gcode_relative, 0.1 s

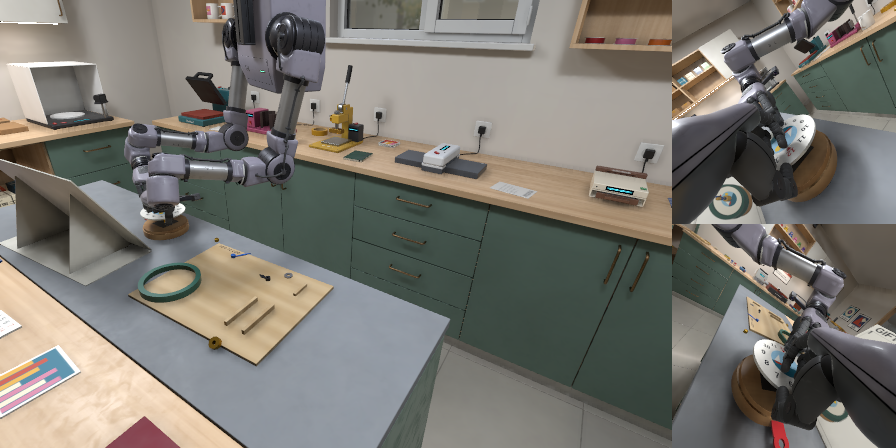R 421 -39 949, -1 37 -93, -1 93 37, 10, tips 15 29 108, 22 64 109, 5 44 74, -11 40 66, -27 38 59. L 421 55 949, 0 -37 -93, 0 93 -37, 11, tips 16 -28 108, 22 -64 109, 5 -44 74, -11 -40 66, -27 -38 59. Base. Camera 547 1173 1453, -49 -74 -46, -84 54 2

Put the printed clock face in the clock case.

T1 G91 G1 X-0.2 Y-0.6 Z-4.9 A0.0 B0.0 C0.0 S0.0
T2 G91 G1 X-0.5 Y-0.2 Z-4.6 A0.0 B0.0 C0.0 S0.0
